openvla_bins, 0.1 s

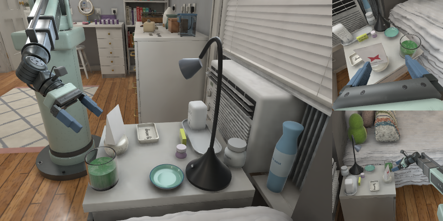R -237 26 652, 74 67 7, -30 42 -86, 94. Camera 444, 1 -90 -44

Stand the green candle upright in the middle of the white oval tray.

128 135 118 128 131 129 255
